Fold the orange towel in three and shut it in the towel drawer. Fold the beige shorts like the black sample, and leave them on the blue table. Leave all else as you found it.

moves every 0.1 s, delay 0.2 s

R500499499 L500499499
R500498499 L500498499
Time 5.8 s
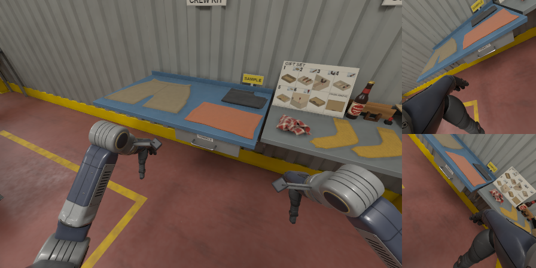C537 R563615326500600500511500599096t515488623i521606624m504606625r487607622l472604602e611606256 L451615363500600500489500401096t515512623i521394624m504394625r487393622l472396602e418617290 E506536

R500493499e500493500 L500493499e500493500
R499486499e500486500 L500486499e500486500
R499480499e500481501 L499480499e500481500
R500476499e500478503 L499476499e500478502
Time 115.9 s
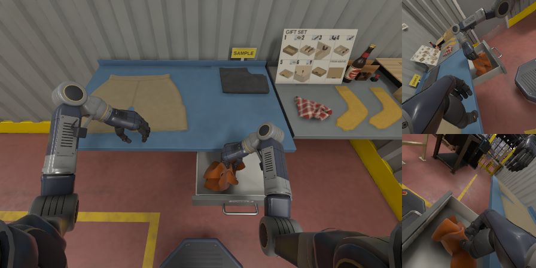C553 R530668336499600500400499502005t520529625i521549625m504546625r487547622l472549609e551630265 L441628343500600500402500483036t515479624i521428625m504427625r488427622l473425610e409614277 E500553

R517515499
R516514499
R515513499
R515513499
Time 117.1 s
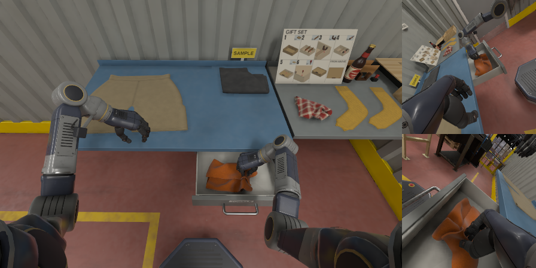C553 R549686336499600500400499502005t520529625i521549625m504546625r487547622l472549609e555629267 L440628343500600500402500483036t515479624i521428625m504427625r488427622l473425610e409614277 E500553

R508506499
R506505499
R505504500
R505503499
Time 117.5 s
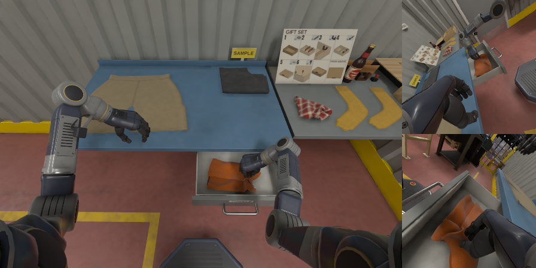C553 R553689336499600500400499502005t520529625i521549625m504546625r487547622l472549609e556629268 L440628343500600500402500483036t515479624i521428625m504427625r488427622l473425610e409614277 E500553

hold
R501500499
hold
hold
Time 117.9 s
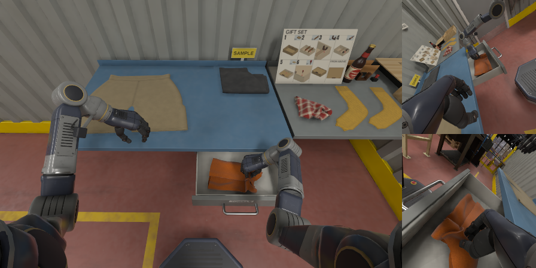C553 R554690336499600500400499502005t520529625i521549625m504546625r487547622l472549609e556629269 L440628343500600500402500483036t515479624i521428625m504427625r488427622l473425610e409614277 E500553

R500501499
R500503499
R500504499
R500505499
R500506499
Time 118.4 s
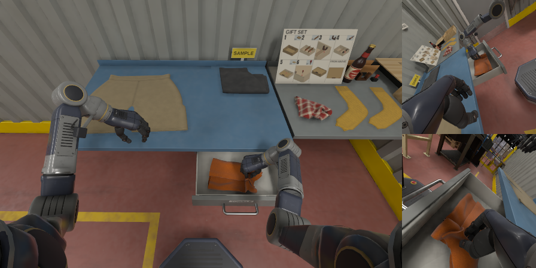C553 R554691336500600500400500502005t520529625i521549625m504546625r487547622l472549609e556629269 L440628343500600500402500483036t515479624i521428625m504427625r488427622l473425610e409614277 E500553

R500506499
R500505499
R501503499
R501502499
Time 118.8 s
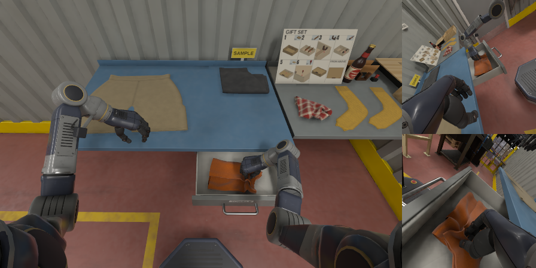C553 R554694336500600500400500502005t520529625i521549625m504546625r487547622l472549609e557628269 L440628343500600500402500483036t515479624i521428625m504427625r488427622l473425610e409614277 E500553

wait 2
R501501499t501542480i497476487
R502501499t499530488i499489495m500501498r499509502l497508502
R503501499t496503498i501517502m499518501r499524502l499520503
R503501499t495480500i500535501m500534501r498537501l500531501
R502501499t494474500i499532498m500531500r501526499l501528499
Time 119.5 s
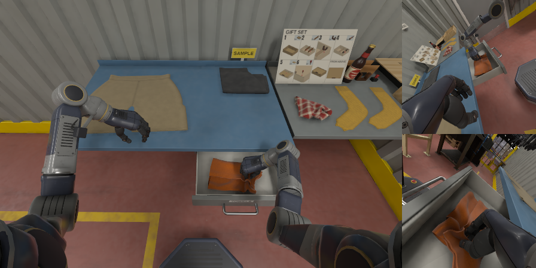C553 R554694336500600500400500502005t520529625i521550626m504547625r487549622l471551610e557628269 L441628343500600500402500483036t515479624i521428625m504427625r488427622l473425610e409614277 E500553

R502501499t496473500i498527496m501524499r502512498l501517498
R503501499t498482498i498517495m501520497r502507498l502510498
R503501499t499487498m500516498
R503500499t499491498i500506499m500512498r500504499
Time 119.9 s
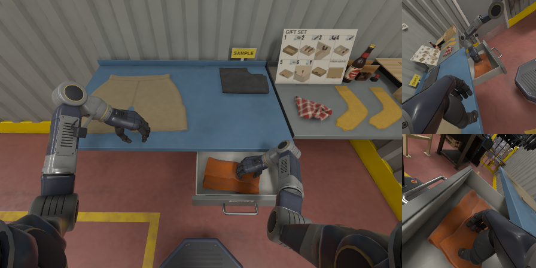C553 R555694336500600500400500502057t515510624i521584625m504581625r487582623l471584611e557628270 L440628343500600500402500483036t515479624i521428625m504427625r488427622l473425610e409614277 E500553

R504500499t501503501i501494502m499498501r500496500l500495500
R504500499t502517501i501486503m500490502
R503500499t503530499i501479501m500486501
R503500499t503535495i500479500m500487500l500500499
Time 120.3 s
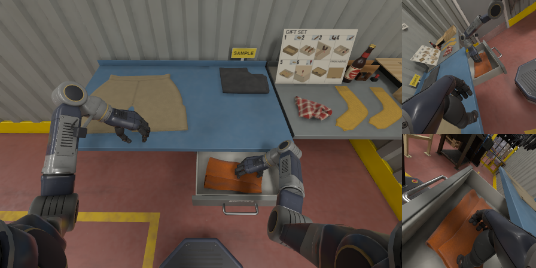C553 R557694336500600500400500502078t514501623i520594623m504595623r488586622l472587610e558628270 L441628343500600500402500483036t515479624i521428625m504427625r488427622l473425610e409614277 E500553

R503501499t502523496i500485499m500489500r500495500l500496499
R503501499t500508498i500491499m500490500r500490500l500490500
R503500499t499497501m500492500r500488500l500488500
R503500499t499495502i500496500m500493500r500490500l500490500
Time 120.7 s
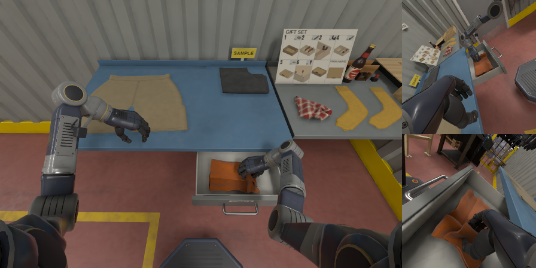C553 R558694336500600500400500502025t517535621i521571625m504579624r488581622l472582609e558628271 L441628343500600500402500483036t515479624i521428625m504427625r488427622l473425610e409614277 E500553

R503501499t499494502i500498500m500496500r500493500
R504501499t499495502i500499501l500497500
R504501499t499496501r500497499l500498500
R504501499t499496501r500497499l500498500
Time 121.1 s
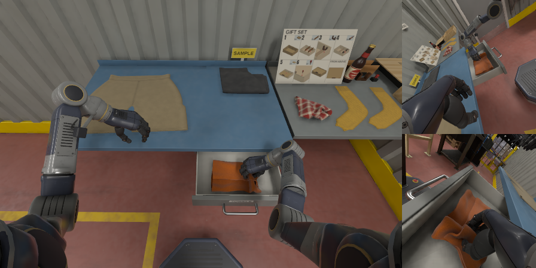C553 R559694336499600500400499502024t516531622i521567624m504571625r488568622l472569609e559628271 L441628343500600500402500483036t515479624i521428625m504427625r488427622l473425610e409614277 E500553

R504501499m500498501l501498500
R504501499r500498500
R504501499
Rl500499500
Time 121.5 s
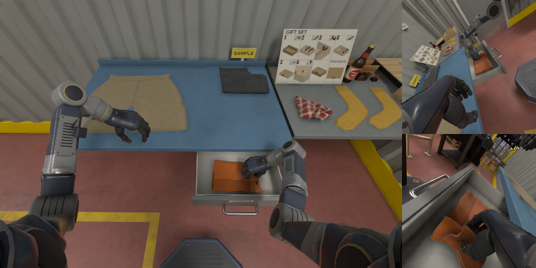C553 R561694336499600500400499502027t515527623i521567625m504570625r488565621l472566609e559627271 L441628343500600500402500483036t515479624i521428625m504427625r488427622l473425610e409614277 E500553

R502501498r500499500
hold
R501501499
Rt500498500
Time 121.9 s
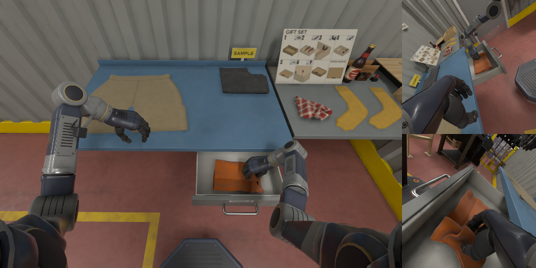C553 R561694336499600500400499502027t515526624i521567625m504570626r488564622l473565609e559627271 L441628343500600500402500483036t515479624i521428625m504427625r488427622l473425610e409614277 E500553

Rt500494501i500505501m500504500r500505501l500505501
Rt500486501i500513501m500512500r500516501l500515502
Rt500482501i500519500m500516500r500522500l500523500
Rt500484500i501517499m500515499
Rt500487499i501513499m500510499r500510499l500509498
Rt500491499i501508499m499506499l500503499
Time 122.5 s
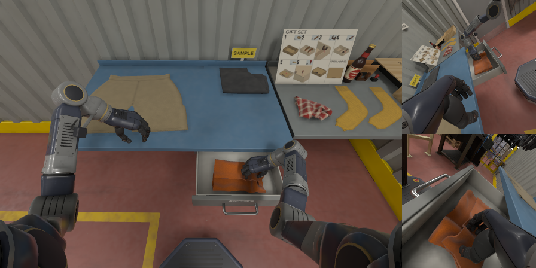C553 R561694336500600500400500502049t515515625i521578626m504580626r488578623l472580611e559627272 L440628343500600500402500483036t515479624i521428625m504427625r488427622l473425610e409614277 E500553

Ri500506500m499504500
Ri500503500m499502500
Rt500500501i500500501r500498500l500499500
Rt500508501i500494501m500498501r500496500l500497500
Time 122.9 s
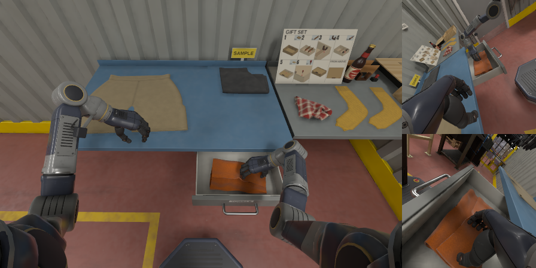C553 R561694336500600500400500502073t515504624i521591625m504591625r488587622l473588609e559627272 L440628343500600500402500483036t515479624i521428625m504427625r488427622l473425610e409614277 E500553

Rt501515500i500491500m500496500l500498499
Rt501522498i500487499m500494500
Rt501520498i500488499m500494500r500498500l499500499
Rt501512498i500491499m500492500r500494500l500495499
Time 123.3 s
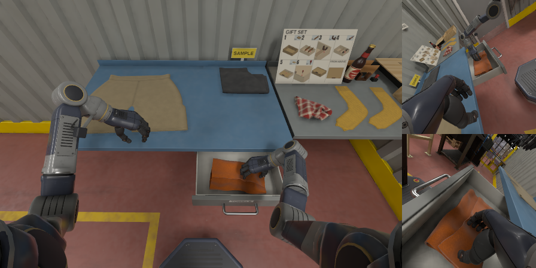C553 R561694336500600500400500502059t515513624i521585626m504588625r488584622l473584610e559627272 L441628343500600500402500483036t515479624i521428625m504427625r488427622l473425610e409614277 E500553

Rt500503500i500493500m500492500r500491500l500492500
Rt500499501r500491500l500491500
Rt499497501m500496500r500493500l500494500
Rm500497500r500494500l500495500
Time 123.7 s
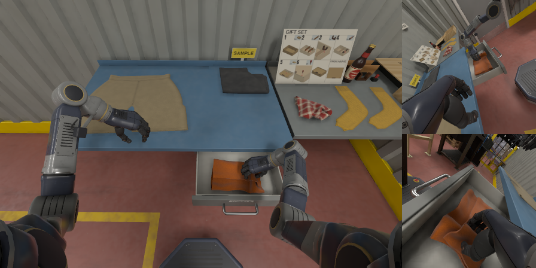C553 R561694336500600500400500502035t516527623i521574625m504579625r488577622l473578609e559627272 L441628343500600500402500483036t515479624i521428625m504427625r488427622l473425610e409614277 E500553

Rm500497500
Rt500498500r500497500l500498500
Rl500498500
Rt500498500
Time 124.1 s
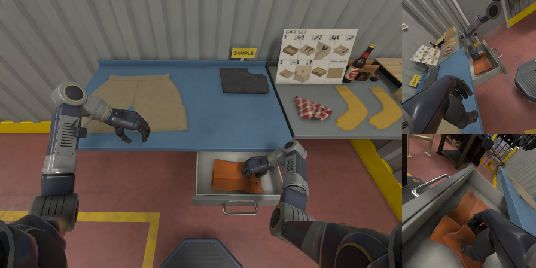C553 R561694336499600500400499502035t515525623i521573625m504576625r488570622l472572609e559627272 L441628343500600500402500483036t515479624i521428625m504427625r488427622l473425610e409614277 E500553

Rt500498501
R500500499t500494501i500504500m500502500r500504500l500504501
R500499499t500487501i500511501m500508501r500513500l500512501
R500499499t500484500i500515500m500512500r500517500l500518500
R500499499t500485500i500513500m500511500r500514500l501512499
R500499499t500489500i500510500m500508500r500508500
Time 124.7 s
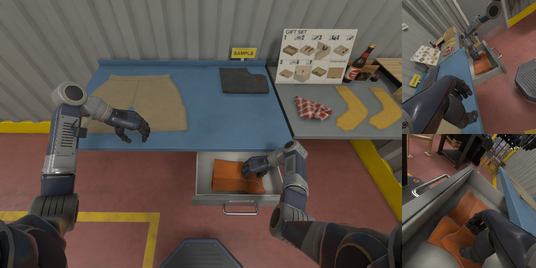C553 R561694336500600500400500502049t515516624i521579626m504581625r488577622l472579610e559627271 L440628343500600500402500483036t515479624i521428625m504427625r488427622l473425610e409614277 E500553

Rt500493500i500506500m501505500l500503499
Rl500502500
Rt500501500i500503500r500498500l499500500
Rt500508500i500497500m500498500r500497500l500497500
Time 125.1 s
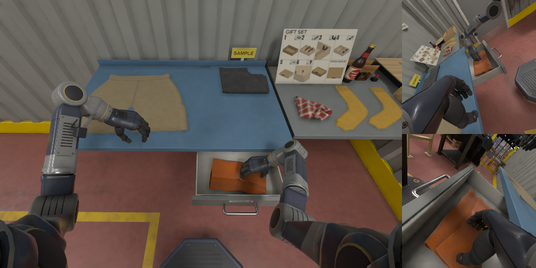C553 R561694336500600500400500502073t515503624i521591626m504590625r488588622l473589609e559627271 L440628343500600500402500483036t515479624i521428625m504427625r488427622l473425610e409614277 E500553

Rt501515500i500493500m500495500
Rt501522499i500489500m500493500
Rt501516499i500491500m500494500r500497500l499500499
Rt500508499i500493500m500493500r500493500l499497499
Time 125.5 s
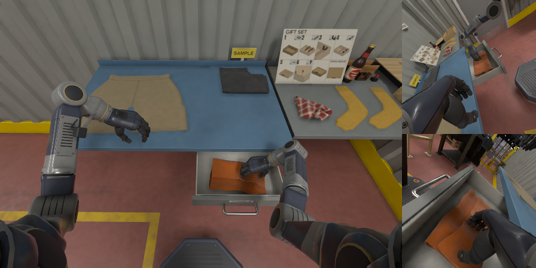C553 R561694336500600500400500502060t515513624i521587625m504588625r488586622l473584611e559627271 L440628343500600500402500483036t515479624i521428625m504427625r488427622l473425610e409614277 E500553

Ri500494500m500493500r500490500l499494498
Rt499499500m500494500r500491500l500494498
Rm500495500r500493500l500496499
Rl500497500
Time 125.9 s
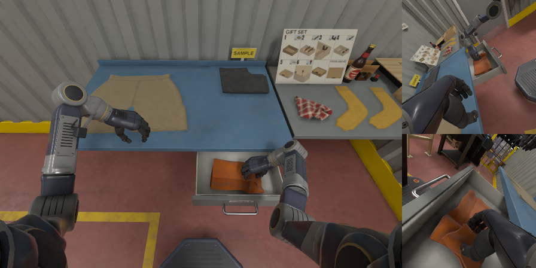C553 R561694336500600500400500502040t516524623i521578626m505580625r488577622l473578610e559627271 L440628343500600500402500483036t515479624i521428625m504427625r488427622l473425610e409614277 E500553

Rt500499501m500497500r500497500l500497500
Ri500499500
Rt500499501
Rt500493500i500504500m499505500r500505500l500505501
Rt500483501i500513501m499514501r500516501l499514500
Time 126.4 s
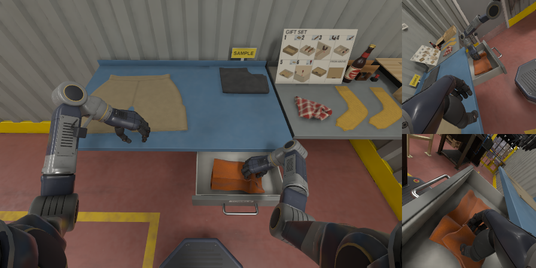C553 R561694336500600500400500502039t515522624i521576626m505575625r488571622l473573609e559627271 L440628343500600500402500483036t515479624i521428625m504427625r488427622l473425610e409614277 E500553

Rt500477500i500519500m500520500r500519501l500522497
Rt500479499i500517499m500518499r500517500l500516497
Rt500484498i500512498m500513499r500512498
Rt500489498i500507498m500508499l500504498
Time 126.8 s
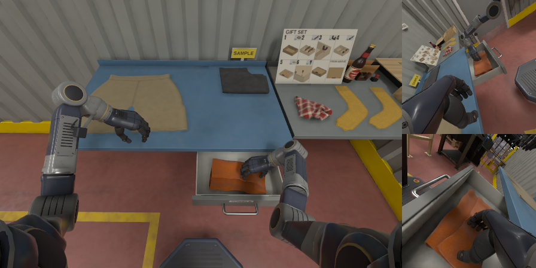C553 R561694336500600500400500502072t515505625i521592626m504591626r488588623l472592608e559627271 L440628343500600500402500483036t515479624i521428625m504427625r488427622l473425610e409614277 E500553

Rt500492498i500504499
Rt500496499i500499500r500501500l500502499
Ri500497501
Rt500501501m500499500
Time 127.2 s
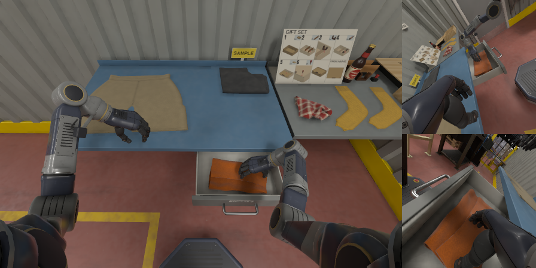C553 R561694336500600500400500502094t515492623i521601624m504601625r488597621l472598606e559627271 L440628343500600500402500483036t515479624i521428625m504427625r488427622l473425610e409614277 E500553

Rt500502501i500498501
Rt500503501m500498500
Rt500507502i500497501m500498501r500495500l500498501
Rt500512502i500494501m500497501l500496502
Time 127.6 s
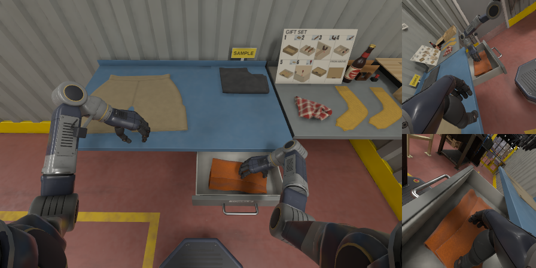C553 R561694336500600500400500502092t515492624i521598625m504600625r488597622l472598606e559627271 L440628343500600500402500483036t515479624i521428625m504427625r488427622l473425610e409614277 E500553

Rt500517502i500492501m500496501
Rt500518501i500491501m500495500
Ri500494500
Rt500504500i500497500r500498500l500498501
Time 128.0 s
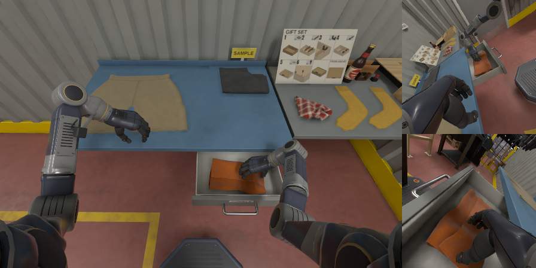C553 R561694336500600500400500502074t515506626i521592626m504597626r488593622l472594607e559627271 L440628343500600500402500483036t515479624i521428625m504427625r488427622l473425610e409614277 E500553

Rt500497499i500500499m500498500r500497500l500497501
Rt500495499r500496500l500497501
Rt500494499i500501499l500498501
Rt500497499i500499500m500497500r500496500l500497501
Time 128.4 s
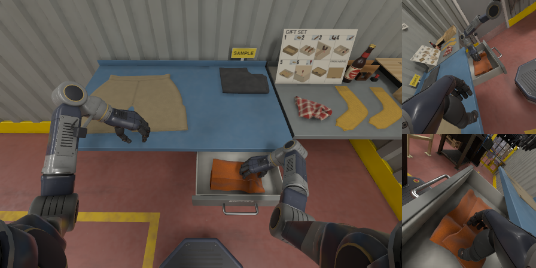C553 R561694336500600500400500502065t515512626i521588626m504594625r488590621l472591608e559627271 L440628343500600500402500483036t515479624i521428625m504427625r488427622l473425610e409614277 E500553

Rt500498499i500499500l501496501
Rt500499500r500497500
Rt500499500i500499500m500498500r500497500l500498500
R500499499500500498500l500498500
R499498499500500497500
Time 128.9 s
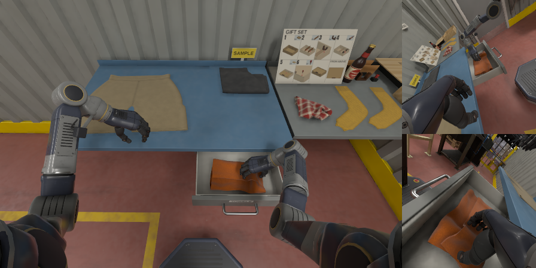C553 R561694336500600500400500502068t515507625i521588626m504591625r488586621l473587610e559627271 L440628343500600500402500483036t515479624i521428625m504427625r488427622l473425610e409614277 E500553

R498497499500500495500
R498497499500500494500
R498498499500500494500
R497499499500500494500t500499500
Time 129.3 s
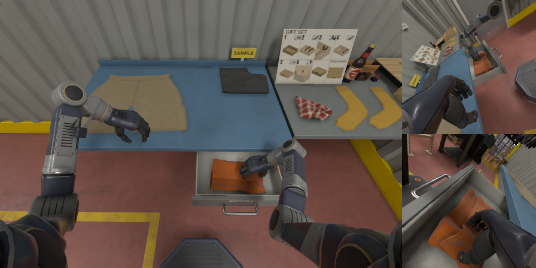C553 R561693336504600500400504502067t515507625i521587626m504590625r488584621l473585610e558628270 L440628343500600500402500483036t515479624i521428625m504427625r488427622l473425610e409614277 E500553

R496499499t500497500i500503500r500504500l500502500
R496500499t500490500i500510500m500507500r500514500l500512496
R495500499i500511500m500509500
R494500499i500510499m500509500l500509497
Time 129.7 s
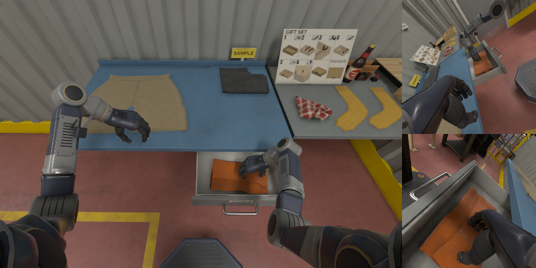C553 R560693336512599500401512502068t515506625i521587626m504590625r488584622l473585610e557629268 L440628343500600500402500483036t515479624i521428625m504427625r488427622l473425610e409614277 E500553

R493500499m500505500
R493500499m500503500
R493500500
R493499500m500501500
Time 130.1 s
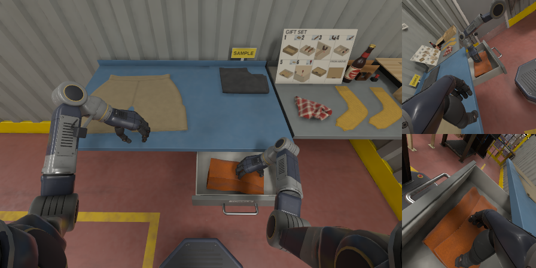C553 R557693336512599500401512502088t515497625i521599625m504599625r488597622l472598606e556629268 L440628343500600500402500483036t515479624i521428625m504427625r488427622l473425610e409614277 E500553

R493499499i500499500m500499500
R494500499
R496500499i500498500
R497500499m500499500
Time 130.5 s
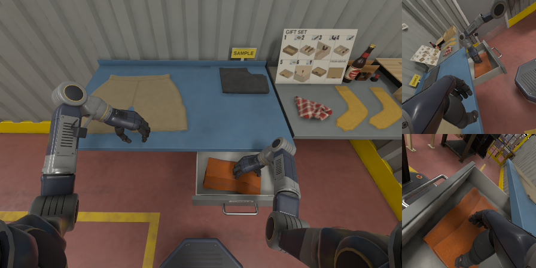C553 R554692336512599500401512502088t515496625i521600625m504600625r488598622l472598606e555629267 L440628343500600500402500483036t515479624i521428625m504427625r488427622l473425610e409614277 E500553

Rm500499500
Ri501499500m500499500
hold
hold
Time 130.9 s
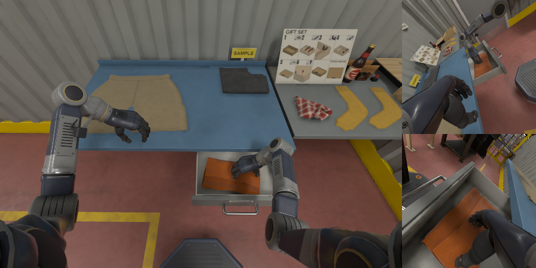C553 R553693336512599500401512502086t515496625i521597625m504597625r488598622l472598606e555629266 L440628343500600500402500483036t515479624i521428625m504427625r488427622l473425610e409614277 E500553

R500497499t500505500i500493500m500494500r500494500l500495502
R500493499500500501500t500511500i500487500m500488500r500488500l500490503
R501490499500501501500i500487500m500488500r500488500
R501488499500501501500t500510499i500487500m500488500r500488500l500489501
R501485499500501502500t500510500i500487500m500488500r500488500l500486500
R502483499500501503500t500510500i500494500m500489500r500489500l500489500
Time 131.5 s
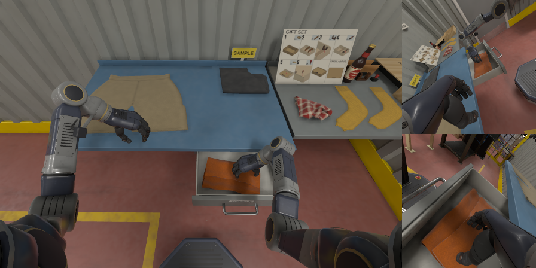C553 R553690336511599500401511502066t515505625i521585625m504587625r488587622l473589609e555629266 L440628343500600500402500483036t515479624i521428625m504427625r488427622l473425610e409614277 E500553

R502481499500501503500t500510500i500495500m500495500r500495500
R502479499501502503500t500499500i500499500m499500500r500497500
R503477498501505502500t501508498i499492499m500497499
R503476497500508502500t500502500i500499500m500498500
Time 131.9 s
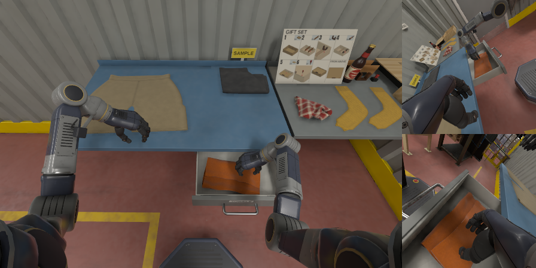C553 R553683336507600500400507504043t515517625i521575625m504574625r488574622l472575609e555629266 L440628343500600500402500483036t515479624i521428625m504427625r488427622l473425610e409614277 E500553

R504476495500510502500t501509499i500497500m500497500
R504476492500512502500t501518496i500492498m500495499
R505476489500513501500t500499500i500501500m500500501
R506476487500512501500i500504501m500501501
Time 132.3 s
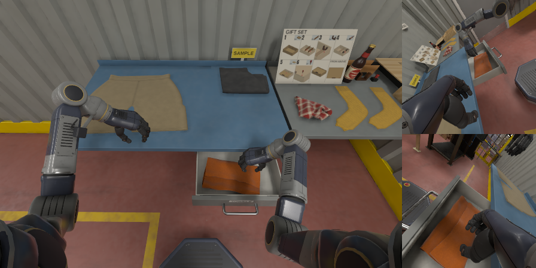C553 R554673335504600500401504515035t515522624i521571625m504572625r488573622l472575609e555630264 L440628343500600500402500483036t515479624i521428625m504427625r488427622l473425610e409614277 E500553

R507477486500512501500
R507478485500511501500m500501500
R507480485500510501500
R507482485500509502500
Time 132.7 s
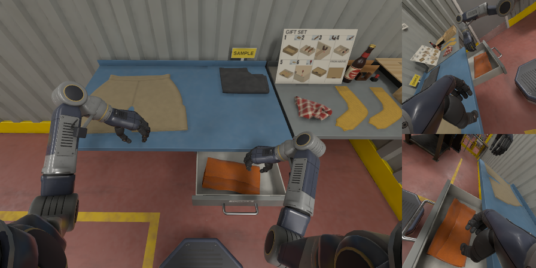C553 R557662330502600500406502533035t515522624i521572625m504572626r488573622l472575609e553632258 L440628343500600500402500483036t515479624i521428625m504427625r488427622l473425610e409614277 E500553

R507484487500508501500
R505486488500507501500
R504489490500505501500
R504492493500504500500
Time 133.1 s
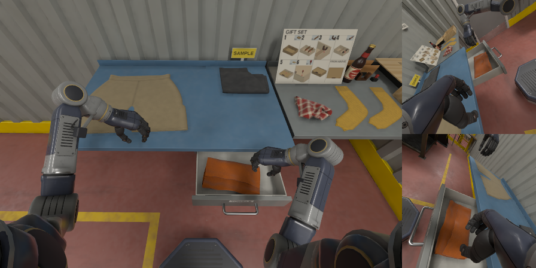C553 R559654324501600500411500546036t515521624i521572626m504572626r488573622l472575609e552632253 L440628343500600500402500483036t515479624i521428625m504427625r488427622l473425610e409614277 E500553

R502496496
hold
hold
R498500500500502500500t500496501i500504500m500504500r500504500l500504500
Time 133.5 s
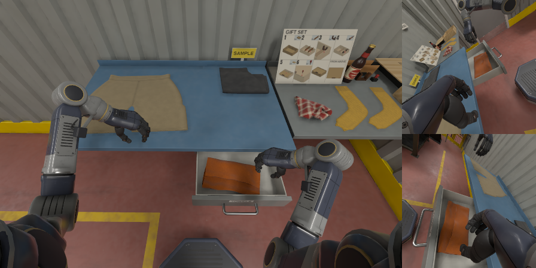C553 R561651321500600501414500552036t515521624i521572626m504572626r488573622l472575609e552633251 L440628343500600500402500483036t515479624i521428625m504427625r488427622l473425610e409614277 E500553

R496500501500504500500i500505500m500505500
R493501502500506500500
R491501503500508501500
R490502503500509500500
